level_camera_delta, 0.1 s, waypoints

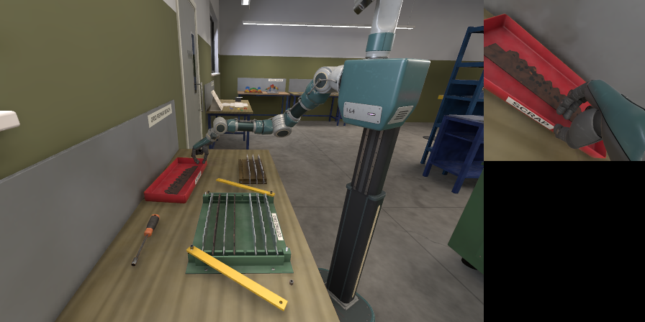R -211 455 1099, -1 100 1, -100 -1 4, 14, tips 15 32 124, 23 62 125, 6 62 125, -10 40 65, -21 39 59. Base. Camera 553, 1 38 93, 100 -2 0

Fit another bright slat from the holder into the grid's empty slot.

R620500540500503500501t500500500i500500500m500500500r500500501l500500500 B500500500
